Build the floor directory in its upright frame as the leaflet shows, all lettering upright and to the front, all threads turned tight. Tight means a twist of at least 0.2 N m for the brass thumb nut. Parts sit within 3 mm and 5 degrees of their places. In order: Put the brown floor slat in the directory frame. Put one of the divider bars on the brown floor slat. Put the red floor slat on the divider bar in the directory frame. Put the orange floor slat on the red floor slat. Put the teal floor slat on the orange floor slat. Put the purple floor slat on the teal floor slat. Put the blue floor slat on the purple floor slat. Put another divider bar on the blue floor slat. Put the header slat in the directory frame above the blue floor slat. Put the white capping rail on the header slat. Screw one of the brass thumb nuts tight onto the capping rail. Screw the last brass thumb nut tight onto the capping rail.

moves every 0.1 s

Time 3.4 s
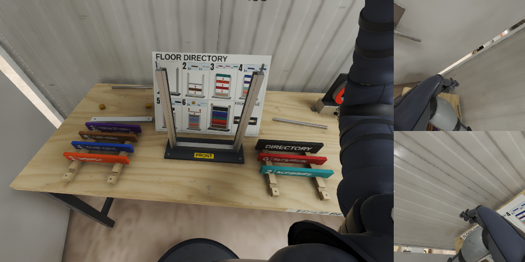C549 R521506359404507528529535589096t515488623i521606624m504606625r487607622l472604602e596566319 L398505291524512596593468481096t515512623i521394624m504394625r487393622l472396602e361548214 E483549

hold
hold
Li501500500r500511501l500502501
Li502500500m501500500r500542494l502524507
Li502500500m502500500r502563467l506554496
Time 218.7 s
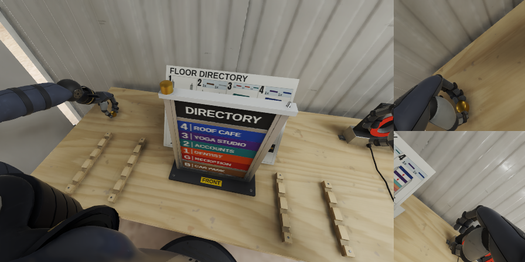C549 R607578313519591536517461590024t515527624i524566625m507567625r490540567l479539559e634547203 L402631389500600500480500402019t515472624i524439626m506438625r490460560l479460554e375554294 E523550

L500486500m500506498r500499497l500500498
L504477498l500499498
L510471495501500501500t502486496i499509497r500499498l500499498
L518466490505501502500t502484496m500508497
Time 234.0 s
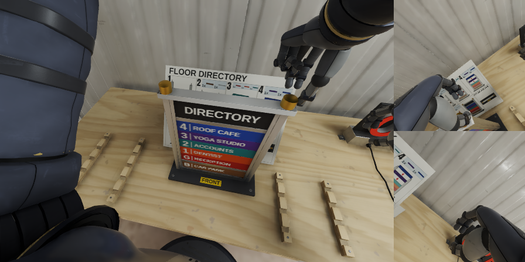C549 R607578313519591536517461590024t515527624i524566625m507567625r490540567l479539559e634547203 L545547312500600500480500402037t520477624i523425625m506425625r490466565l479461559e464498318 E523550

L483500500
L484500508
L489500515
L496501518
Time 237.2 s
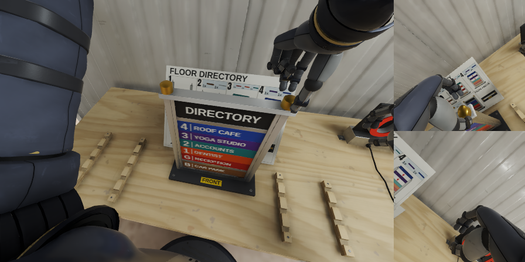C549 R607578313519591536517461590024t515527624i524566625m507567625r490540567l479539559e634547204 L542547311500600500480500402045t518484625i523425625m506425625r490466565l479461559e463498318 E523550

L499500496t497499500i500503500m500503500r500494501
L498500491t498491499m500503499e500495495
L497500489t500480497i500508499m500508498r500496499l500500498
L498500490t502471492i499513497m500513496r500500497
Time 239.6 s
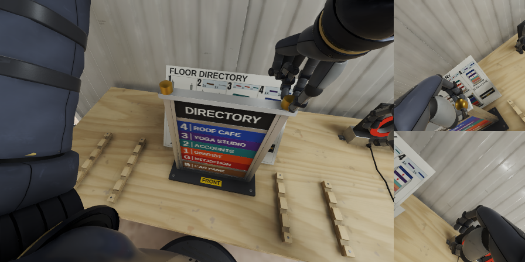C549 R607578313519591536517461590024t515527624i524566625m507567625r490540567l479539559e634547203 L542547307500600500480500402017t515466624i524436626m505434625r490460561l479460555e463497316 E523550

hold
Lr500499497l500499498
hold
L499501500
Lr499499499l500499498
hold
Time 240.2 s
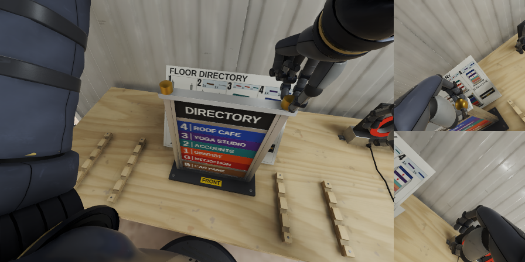C549 R607578313519591536517461590024t515527624i524566625m507567625r490540567l479539559e634547203 L542547307500600501480500402016t515466624i524436626m505434625r490459557l478459551e463497316 E523550

hold
Lr500503504
hold
hold
Lr500503503
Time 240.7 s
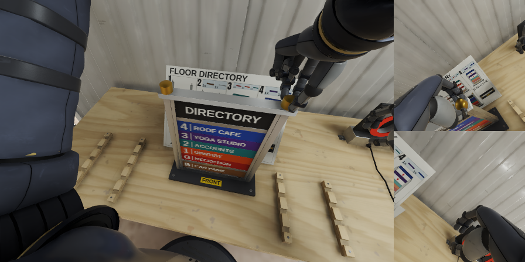C549 R607578313519591536517461590024t515527624i524566625m507567625r490540567l479539559e634547203 L542547307500600501480500402016t515466624i524436626m505434625r490462560l478458551e463497316 E523550

Lr500503503
Lr500503503
hold
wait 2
L499501499500508500500
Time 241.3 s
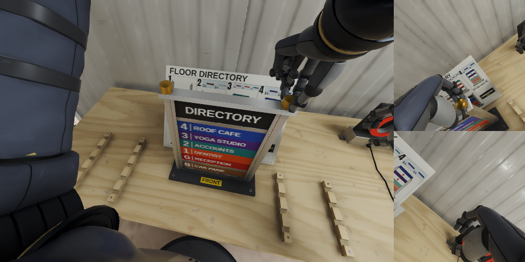C549 R607578313519591536517461590024t515527624i524566625m507567625r490540567l479539559e634547203 L542547307500600501480500402016t515466624i524436626m505434625r490465564l478458551e463497316 E523550

L499501499500516500500
L499500499499520500500
L499500499499521500500
L500500499500521499500
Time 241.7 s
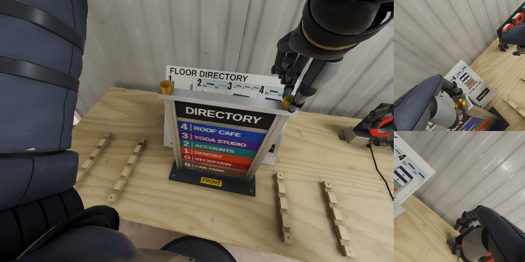C549 R607578313519591536517461590024t515527624i524566625m507567625r490540567l479539559e635547203 L541547307499600500459500409016t518466624i524436626m505434625r490465564l478458551e458501321 E523550

L500500498500520499500
L500500498500520500500e486511509
L500500498500521500500
L500500497500521499500
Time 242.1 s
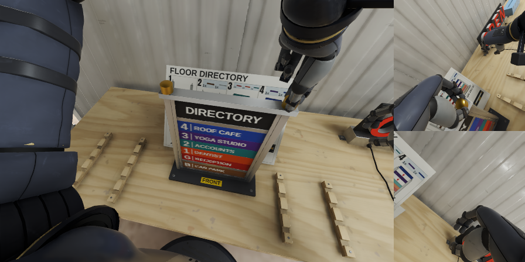C549 R607578313519591536517461591024t515527624i524566625m507567625r490540567l479539559e635547203 L541547307499600500432500427016t519466624i524435626m505435625r490465564l478458551e452506325 E523550

L500500496500521499500
L500500496500521500500
L500500496500521500500
L500500495500521500500
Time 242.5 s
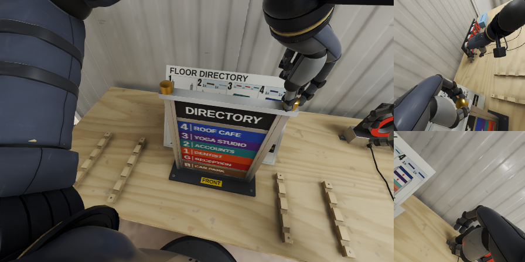C549 R607578313519591536517461591024t515527624i524566625m507567625r490540567l479539559e635547203 L541547307500600500413500450015t521465623i524434626m504436625r490465564l478458551e447512329 E523550

L500500495500521500500
L500500494500521500500e494513507
L499499495500521500500r500501502
L499499495499521500500t496471486i497519493
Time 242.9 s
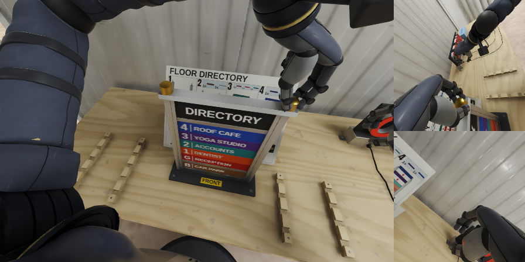C549 R607578313519591536517461591024t515527624i524566625m507567625r490540567l479539559e635547203 L540548307500600501403500477012t524462623i524435626m503436625r490466564l478458551e445519332 E523550

L499499495499522500500t494473486
L499499494500522499500t493473487
L499499494500522500500t492474487
L498499494499521500500t491475488m502515493
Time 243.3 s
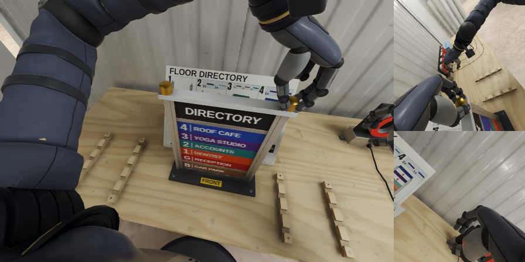C550 R607578313519591536517461591024t515527624i524566625m507567625r490540567l479539559e634547203 L540548307500600501400500506011t526461622i524435626m503436625r490467565l478458551e445526334 E523550

L498499494499520500500
L498499494499514500500
hold
hold
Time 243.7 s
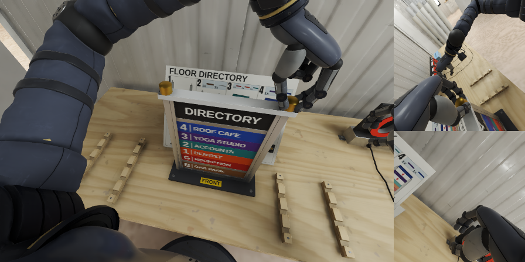C550 R607578313519591536517461591024t515527624i524566625m507567625r490540567l479539559e634547203 L540548307501600501403501523009t528460622i524435626m502438625r490467565l478458551e446530336 E523550

hold
Lt495488495i498510497m501507497
Lt500499500i500501500m500500501
Lt500502500i500499500m500498500
Lt500503500i500498500m501497500
Lt500504500i500497499m501497499
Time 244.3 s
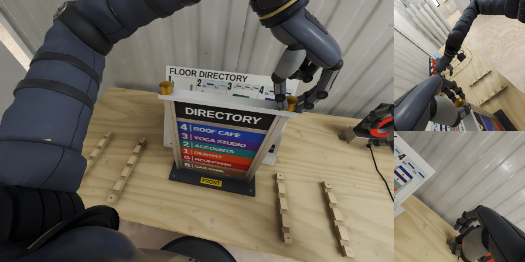C549 R607578313519591536517461591024t515527624i524566625m507567625r490540567l479539559e634547203 L540548307501600500403501524014t528462622i524433626m501433626r490467565l478458551e446530336 E523550

Lt497511501i500493499m501494499r500498500l500501501
Lt492513502i500495500m502493499l500502505
Lt491511502m503493500l500501504
Lt492507501m504498500r500498500l501502504
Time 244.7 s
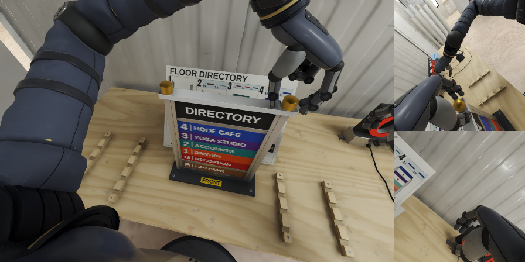C549 R607578313519591536517461590024t515527624i524566625m507567625r490540567l479539559e635547203 L540548306500600500403500525035t520476624i524427626m504425625r490465565l478460555e447530336 E523550

Li500501499m502502500l501501504
Lt497502500m501503500r500498500l500501504
Li500501500
Lr500498500
Lt499500500
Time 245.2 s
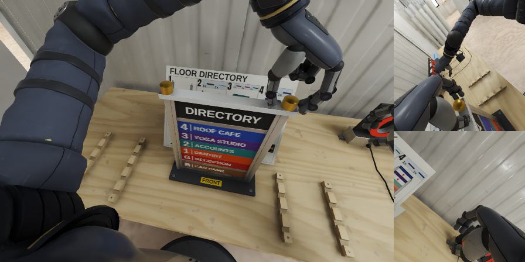C549 R607578313519591536517461590024t515527624i524566625m507567625r490540567l479539559e634547203 L540548306500600500403500525036t516478624i524428625m506427625r490461565l478461559e447530336 E523550

Lr500498500
L500495499
L500486499r500499501
L495482502501499500500e496489496
L487485506501497499500e485491496
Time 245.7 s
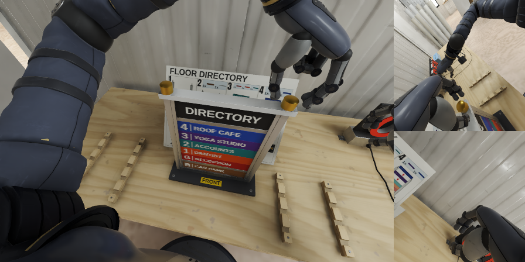C549 R607578313519591536517461590024t515527624i524566625m507567625r490540567l479539559e634548203 L540544306500600500403500525036t515478624i524428625m506427625r490460566l478461559e447527335 E523550

L475488511502493497500
L463489516505490493500
L458491519508488491500
L459493518509487490500
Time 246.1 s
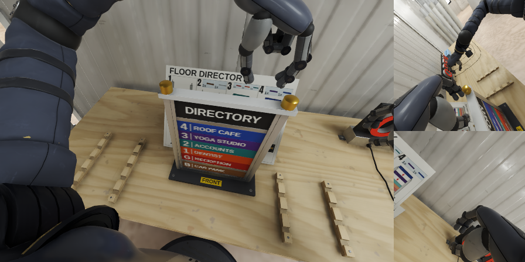C549 R607578313519591536517461590024t515527624i524566625m507567625r490540567l479539559e634547203 L528539312507600506401506514036t515478624i524428625m506427625r490460566l478461559e429527333 E523550

L462494516508486490500
L464496516508485490500
L464496516507485491500e453510479
L463497517505484493500e457509477
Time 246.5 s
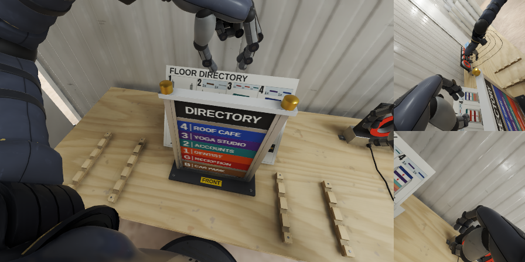C549 R607578313519591536517461590024t515527624i524566625m507567625r490540567l479539559e634547203 L511536321520595522403522492036t515478624i524428625m506427625r490460566l478461559e408532326 E523550

L462498519503483494500e461511476
L462499520502482496500e467511477
L463499521500481498500e472508478
L464500521499480499500
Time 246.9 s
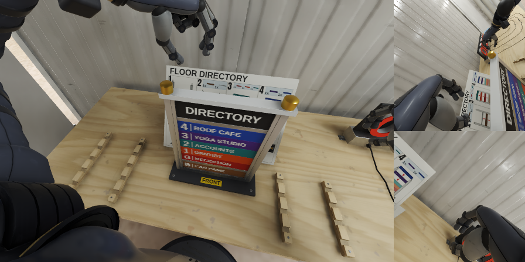C549 R607578313519591536517461590024t515527624i524566625m507567625r490540567l479539559e635547203 L495536329520593531410530468036t515478624i524428625m506427625r490460566l478461559e394537316 E523550

L464503521499481499500
L465505521500481499500
L465506522500481498500
L466508522500481498500
